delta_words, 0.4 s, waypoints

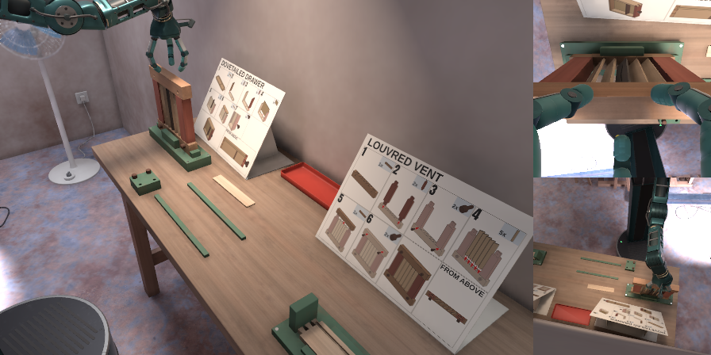R -317 430 1331, 0 100 0, 9 0 -100, 63, tips 0 -40 152, 35 20 153, -35 20 152. Base. Camera 737, 0 55 84, 100 1 0

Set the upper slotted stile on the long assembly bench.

R right 1 down 39 near 2 tipaway 0 open 1t500500500i500500500m500500500
